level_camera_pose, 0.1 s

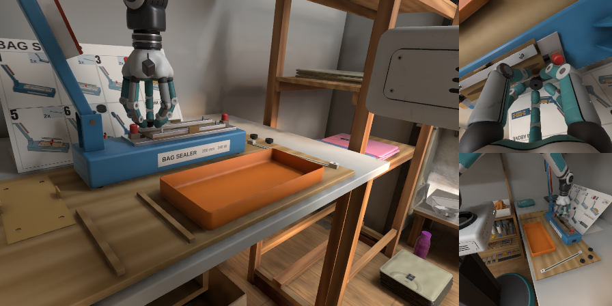R -170 151 625, 1 100 0, -78 1 62, 36, tips 0 -26 147, 25 -8 146, 15 21 147, -15 21 146, -25 -8 147. Base. Camera 264, 2 33 94, 100 -6 0
R457538406501600500422501562036t500500500i500500500m500500500r500500500l500500500 B500500500

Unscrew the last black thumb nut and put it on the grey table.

R457538406500600500457501590036t500500499r499500500l499500499
